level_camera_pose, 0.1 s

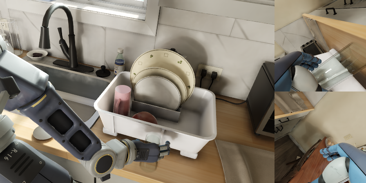R -84 289 147, 0 100 0, 96 0 -28, 81, tips 13 -10 103, 18 89 104, 3 90 105, -11 90 102. L 93 501 469, 26 41 87, -96 0 29, 76, tips 13 5 104, 18 -84 105, 3 -83 106, -10 -84 102. Camera 598, 5 54 84, 100 -10 0
R479572287500600500596500472081t500500500i500500500m500500500r500500500 L523625367526541587404500529076t500500500i500500500m500500500r500500500

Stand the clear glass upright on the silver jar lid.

L524626367527536590404500529071t500495501i500502501r500502500
